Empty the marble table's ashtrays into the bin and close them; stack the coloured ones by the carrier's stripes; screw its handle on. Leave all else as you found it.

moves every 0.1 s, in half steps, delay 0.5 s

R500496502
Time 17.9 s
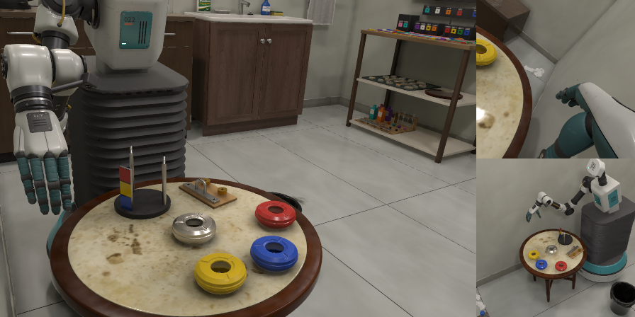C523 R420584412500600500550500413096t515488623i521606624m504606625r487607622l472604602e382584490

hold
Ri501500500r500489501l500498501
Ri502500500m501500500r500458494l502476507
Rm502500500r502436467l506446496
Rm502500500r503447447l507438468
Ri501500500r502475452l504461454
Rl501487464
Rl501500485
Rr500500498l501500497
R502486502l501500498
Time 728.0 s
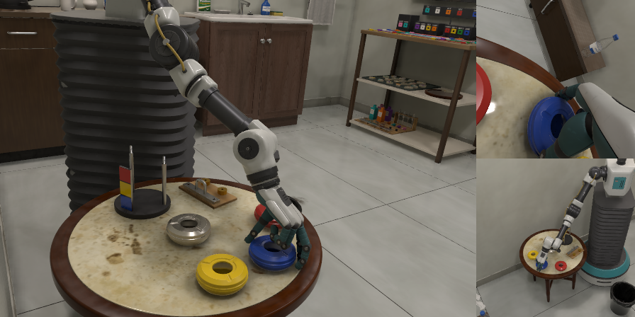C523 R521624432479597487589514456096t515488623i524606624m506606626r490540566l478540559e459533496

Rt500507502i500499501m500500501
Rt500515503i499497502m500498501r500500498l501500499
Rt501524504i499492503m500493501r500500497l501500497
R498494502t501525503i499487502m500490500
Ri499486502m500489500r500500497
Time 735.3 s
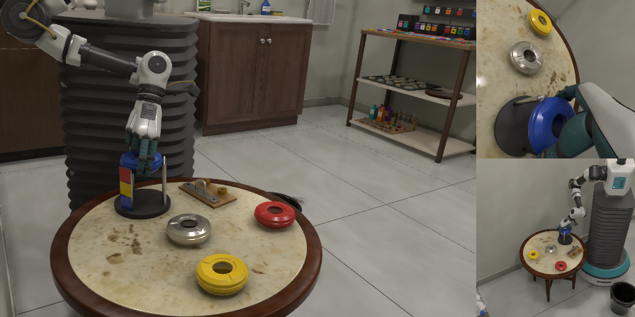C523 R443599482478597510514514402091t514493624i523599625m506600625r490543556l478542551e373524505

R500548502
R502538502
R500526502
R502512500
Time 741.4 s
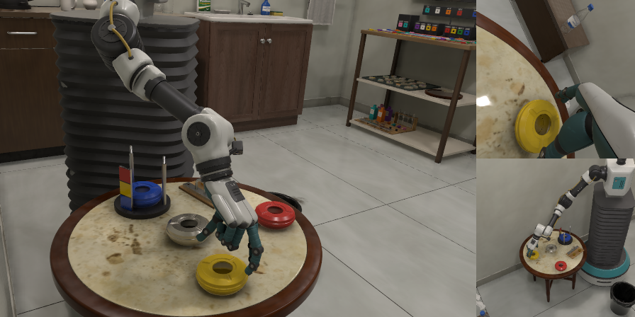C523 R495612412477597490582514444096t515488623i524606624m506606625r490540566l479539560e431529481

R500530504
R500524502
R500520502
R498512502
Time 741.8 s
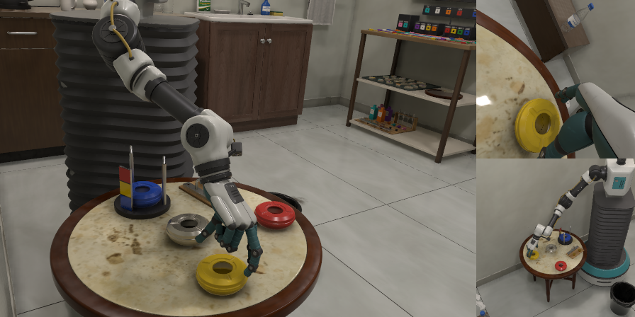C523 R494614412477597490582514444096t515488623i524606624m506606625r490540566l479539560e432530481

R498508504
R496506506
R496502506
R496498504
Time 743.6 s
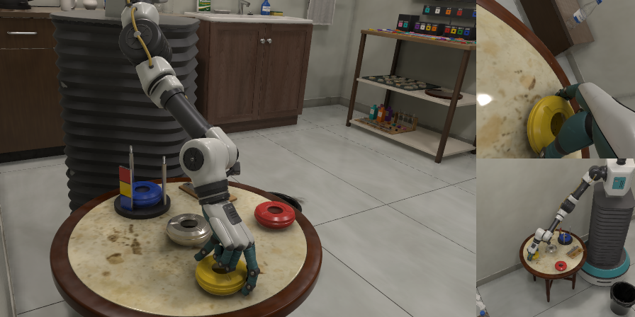C523 R494624412477597490582514444096t515488623i523606624m506606625r490540566l479539560e445531486

Rt500507503i500496502m500500501r500500499l500500499
Rt500517504i499492503m500497501r500500497l501500498
Rt500528504i499488502m500494500l501500497
Rt501527504i499489502m500492500r500500497
Rt502525504i499488502r500500497l501500497
Rm500491500r500500497
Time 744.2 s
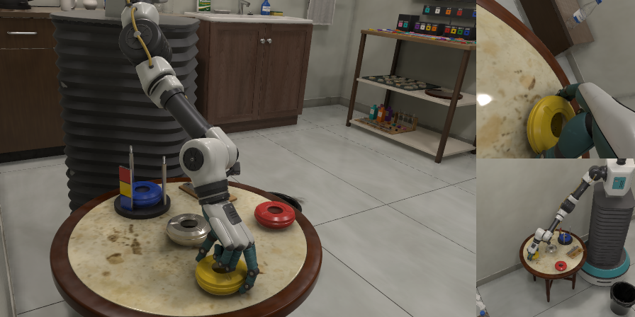C523 R494624412477597490582514444093t515492623i524601624m506600625r490540566l479539560e445531486

Rr500500497l501501498
Rr500500497l500500498
hold
Rr500501497l500500498
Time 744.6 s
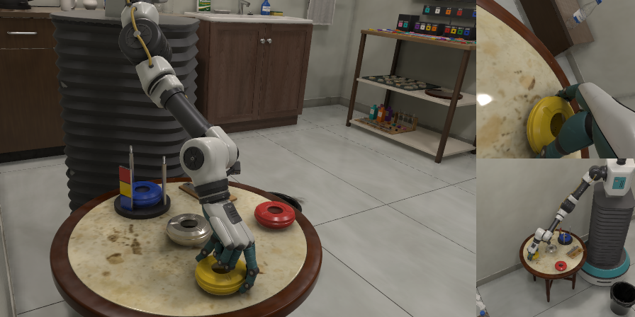C523 R494624412477597490582514444092t514493624i524601625m506600626r490540563l479539557e445531486

hold
R498488502
R498480502t502524503r499501499l500501499
R496478502
hold
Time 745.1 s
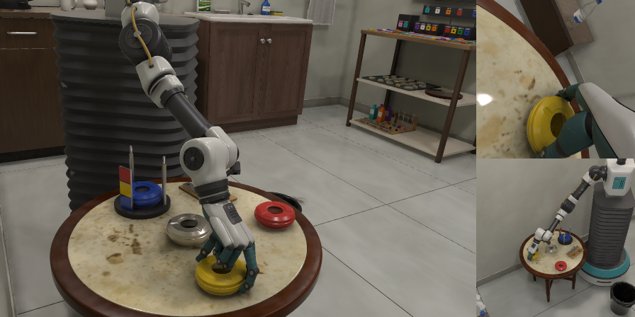C523 R494624412477597490582514444092t514493625i524601625m506600625r491540559l479539554e445531485

R498492504r500501499l500501499
hold
hold
Rr500502499l500501500
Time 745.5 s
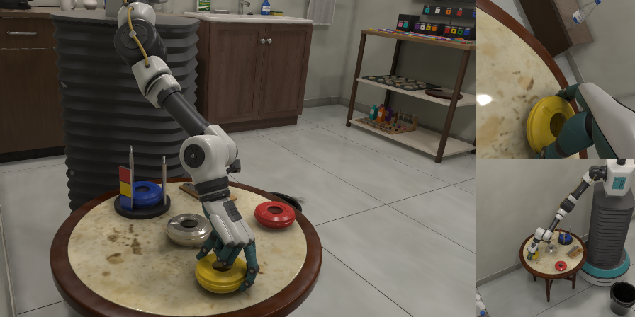C523 R494622412477597490582514444092t515493625i524601625m506600625r490541557l479540552e443531485

hold
R494484512500502500500
R486470524500506500500
R476458540500512500500
R470454556500516498500
R466452568500520500500
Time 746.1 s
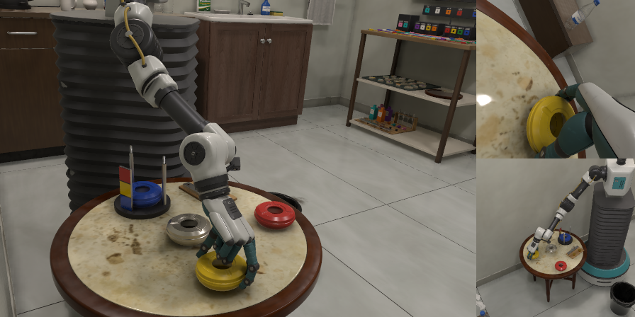C523 R494621412477597490582514444092t516493625i524601625m506600625r490543556l478541551e440531484

R462448576502524500500
R460444582502526500500
R458442586502526500500t500523503
R458442586500526500500
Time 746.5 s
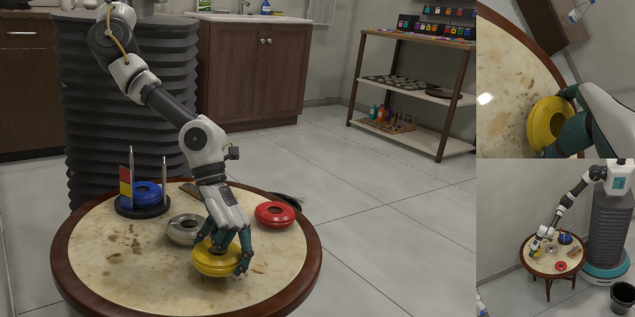C523 R491616418476597491579514440092t516493625i524601625m506600625r490543556l478542551e429532483

R458442584500526500500
R458442582502526500500
R458444582502526502500
R454446584502526502500
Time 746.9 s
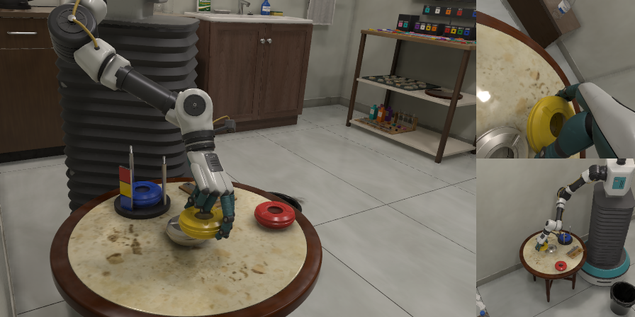C523 R483606434476597495567513427092t516493625i524601625m506600625r490543556l478542551e409526479

R448452582502526502500
R438460578502528502500
R426472574500530502500
R420484568500528500500
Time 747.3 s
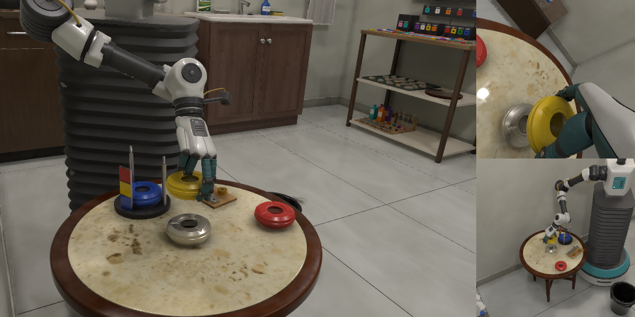C523 R474594451476597500553513416092t515493625i524601625m506600625r490543556l478542551e397515474

R416492562502528500500
R422498552502524502500
R442504538500518502500
R466508524500510502500t499523503m501491501
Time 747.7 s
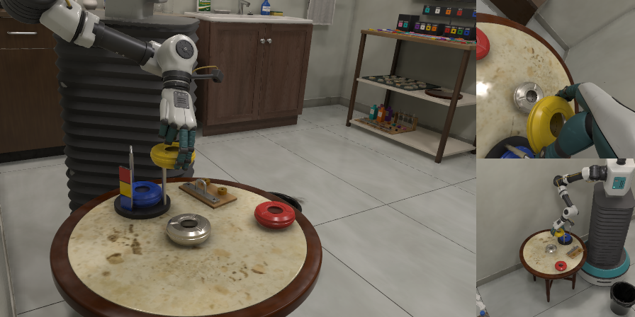C523 R462585468476597505536513408092t515493625i524601625m506600625r490543556l478542551e391506472

R488506512
R498502504500502502500
hold
hold
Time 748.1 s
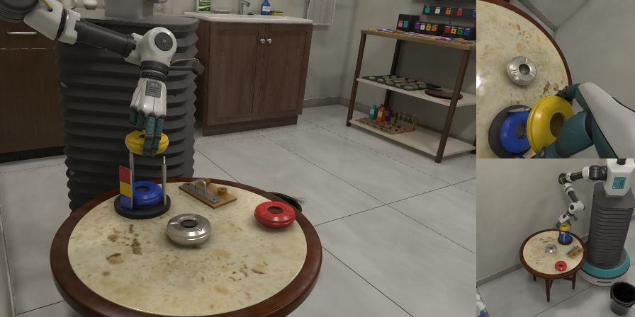C523 R445584480478597509518513403092t515493625i524601625m506600625r490543556l478542551e378508482

hold
hold
R504498502t502523503
R506500502
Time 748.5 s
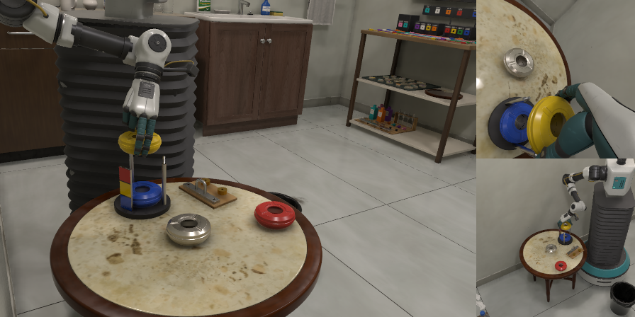C523 R442585482477597510515514402092t514493625i524601625m506600626r490543556l478542551e373511491

hold
R504500502
hold
R502498502
hold
R502504502
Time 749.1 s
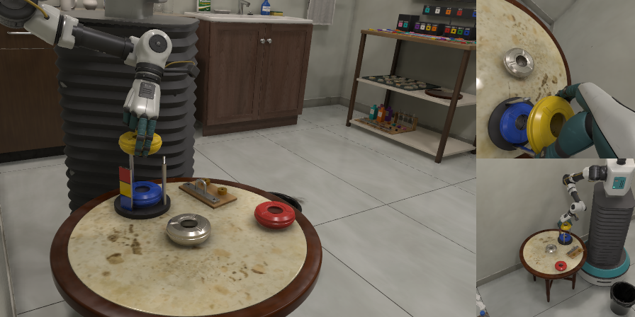C523 R443586482477597510515514402092t515493625i524601625m506600626r490543556l478542551e373512491

R502522502
R502538502500502500500
R502542502
R502534502
R502518502
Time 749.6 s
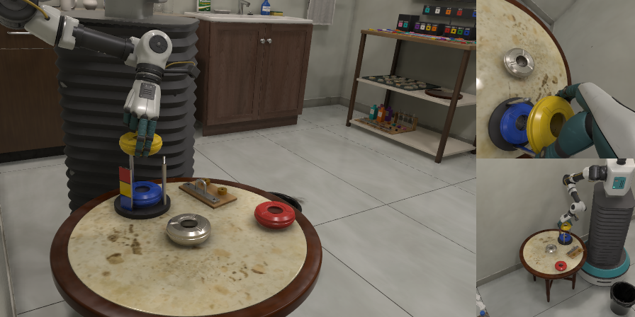C523 R443586482477597510515514402092t515493625i524601625m506600626r490543556l478542551e373513492

hold
hold
R500504502
R500516502
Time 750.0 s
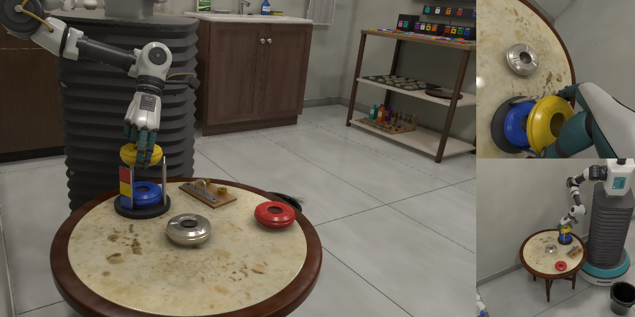C523 R443594482477597510514514402092t515493625i524601625m506600626r490543556l478542551e373520500

R502530502
R502538500
R502546500
R502552502
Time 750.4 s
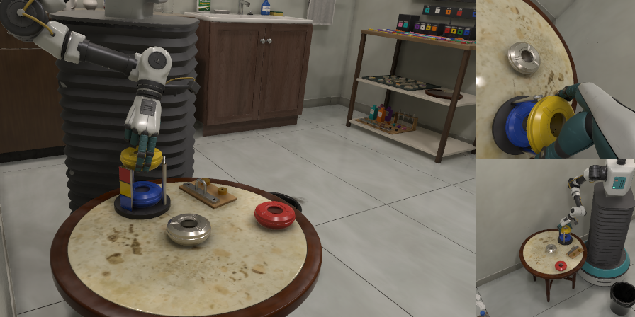C523 R443595482477597510514514402092t515493625i524601625m506600626r490543556l478542551e373521502

R502546502
R500532502
R500514502t502524503m500491500
hold
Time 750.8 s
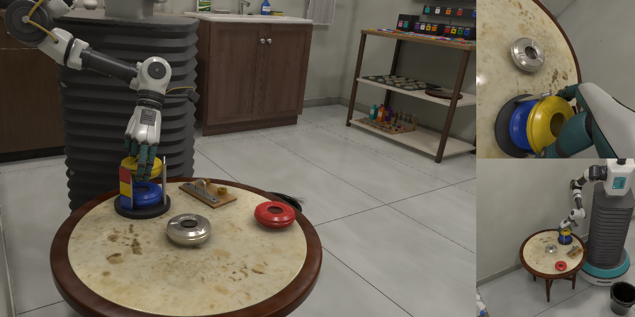C523 R443601482477597510514514402092t515493625i524601625m506600626r490543556l478542551e374525507

R500500502
hold
hold
Rt501512502i499494501m500495500
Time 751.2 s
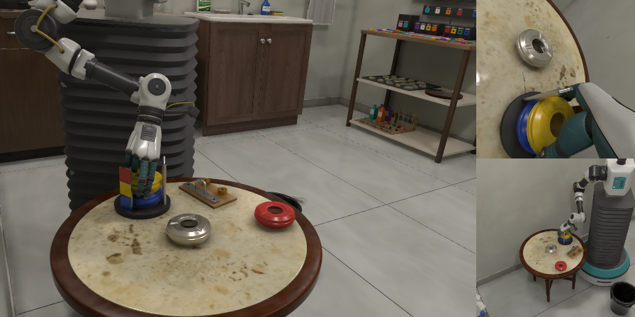C523 R443611482477597510514514402092t515493625i524601625m506600626r490543556l478542551e376530513

Rt500501500i500500501m500500501
Rt500498499i500502500m500502500
Rt500497499i500503499m500504500
R500498502500500500500i500501500m500504500
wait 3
